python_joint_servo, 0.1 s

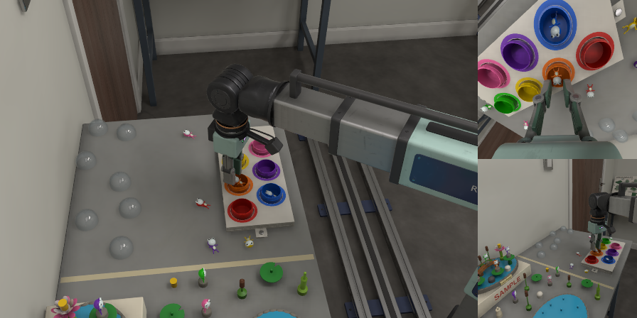R joints 78 86 88 91 0 -86 -7, 180 -625 46, 0 0 -100, 95 32 0, 21. Torso joints 624. Base. Camera 720 -101 861, -51 -48 -72, -68 73 0
arm.servo_j([1.365, 1.507, 0.088, 0.091, -0.001, -1.507, -0.125])
arm.gripper.move(0.021)
torso.move(0.624)
base.move(0.000, 0.000, 0.000)

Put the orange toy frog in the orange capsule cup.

arm.gripper.move(0.026)
